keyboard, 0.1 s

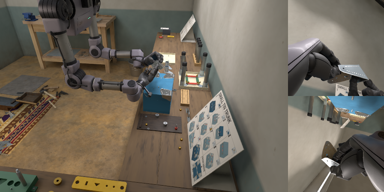R 78 497 1074, 53 -79 30, 19 46 87, 5, tips 15 38 124, 21 57 126, 5 58 124, -12 43 57, -28 39 51. L 94 493 1140, 38 3 -92, -63 74 -23, 0, tips 14 -43 124, 21 -54 125, 5 -54 125, -12 -41 57, -27 -39 53. Base. Camera 1623, 0 55 84, 100 0 0

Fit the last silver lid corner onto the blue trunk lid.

R> z17 thumb 0 -1 1 index 0 -1 1 middle 0 1 0 ring 0 -1 2
